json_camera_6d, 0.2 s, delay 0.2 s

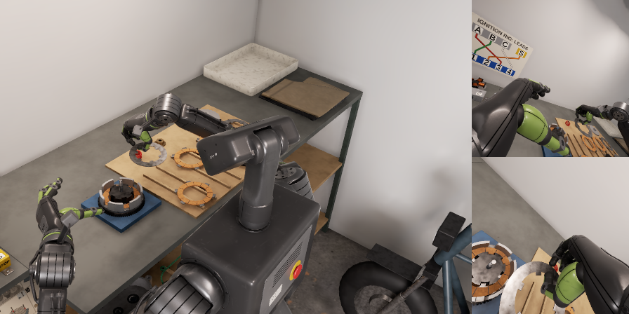R -295 -29 1615, -10 73 68, -82 -45 36, 4, tips 18 32 107, 18 59 108, 6 44 65, -10 42 58, -22 41 53. L -352 90 1206, 37 -30 88, 84 51 -18, 96, tips 15 12 123, 21 -106 124, 4 -106 125, -13 -107 122, -28 -104 102. Base. Camera 1107, 9 -81 -58
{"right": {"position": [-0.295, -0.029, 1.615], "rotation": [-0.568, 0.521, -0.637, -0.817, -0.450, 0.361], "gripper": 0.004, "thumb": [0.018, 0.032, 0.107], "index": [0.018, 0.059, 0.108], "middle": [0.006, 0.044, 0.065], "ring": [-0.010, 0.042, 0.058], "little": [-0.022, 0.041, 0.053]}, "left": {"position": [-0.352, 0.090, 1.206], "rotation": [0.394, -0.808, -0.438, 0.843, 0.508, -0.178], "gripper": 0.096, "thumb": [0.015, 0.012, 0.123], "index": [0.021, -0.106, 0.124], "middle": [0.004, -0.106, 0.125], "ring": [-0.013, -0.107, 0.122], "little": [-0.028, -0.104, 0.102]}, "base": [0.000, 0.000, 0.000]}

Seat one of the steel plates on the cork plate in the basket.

{"right": {"position": [-0.346, 0.019, 1.605], "rotation": [-0.548, 0.494, -0.675, -0.828, -0.204, 0.522], "gripper": 0.000, "thumb": [0.018, 0.039, 0.103], "index": [0.019, 0.053, 0.105], "middle": [0.006, 0.044, 0.065], "ring": [-0.010, 0.043, 0.057], "little": [-0.021, 0.041, 0.052]}, "left": {"position": [-0.352, 0.090, 1.206], "rotation": [0.395, -0.807, -0.439, 0.842, 0.509, -0.177], "gripper": 0.096, "thumb": [0.015, 0.012, 0.123], "index": [0.021, -0.106, 0.124], "middle": [0.004, -0.106, 0.125], "ring": [-0.013, -0.107, 0.122], "little": [-0.028, -0.104, 0.102]}, "base": [0.000, 0.000, 0.000]}
